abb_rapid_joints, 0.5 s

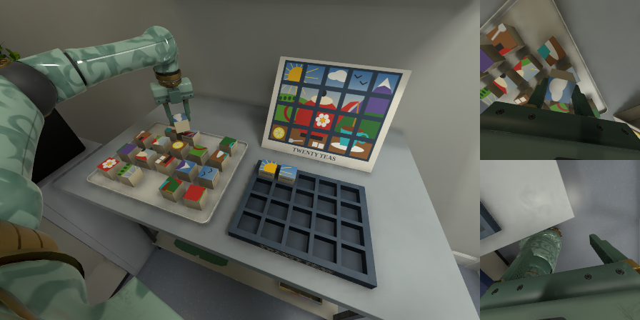R joints 84 77 -69 143 -130 116 -154, 350 -291 79, 0 0 -100, 0 -100 0, 110. L joints 113 64 -98 77 129 -111 102, 554 482 110, 0 1 -100, 81 -58 -1, 44. Torso joints 214. Base. Head 30 45. Camera 193 41 449, 61 35 -71, 50 -87 0
T_ROB_R: MoveAbsJ [83.8,76.8,-69.2,142.6,-130.3,115.7,-153.6], vmax, fine, tool0;
T_ROB_R: g_MoveTo 110.0;
T_ROB_L: MoveAbsJ [112.8,64.4,-97.9,76.6,129.3,-111.1,102.3], vmax, fine, tool0;
T_ROB_L: g_MoveTo 44.5;
Set_torso [214.0];
Set_base [0.0,0.0,0.0];
Set_head [30.1,45.0];

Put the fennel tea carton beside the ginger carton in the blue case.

T_ROB_R: MoveAbsJ [83.8,76.8,-69.2,142.7,-130.3,115.6,-153.5], vmax, fine, tool0;
T_ROB_L: MoveAbsJ [109.7,53.8,-93.3,89.9,130.0,-111.7,80.6], vmax, fine, tool0;
T_ROB_L: g_MoveTo 39.6;
